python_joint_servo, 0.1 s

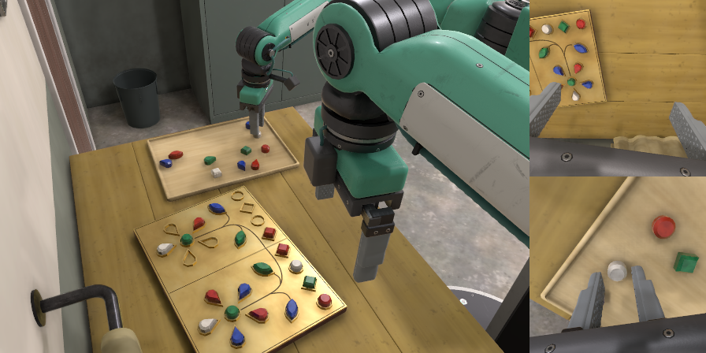R joints 102 78 -114 107 -92 77 -120, 503 -479 839, 1 0 -100, 52 86 0, 28. L joints 113 34 -89 101 -68 100 -111, 537 127 1115, 0 0 -100, 0 100 0, 110. Torso joints 559. Camera 692 427 1465, -17 -74 -65, -97 22 0
right.servo_j([1.779, 1.353, -1.994, 1.871, -1.598, 1.340, -2.087])
right.gripper.move(0.028)
left.servo_j([1.975, 0.601, -1.551, 1.764, -1.193, 1.746, -1.940])
left.gripper.move(0.110)
torso.move(0.559)

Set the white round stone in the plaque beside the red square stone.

right.servo_j([1.776, 1.353, -1.994, 1.869, -1.599, 1.336, -2.088])
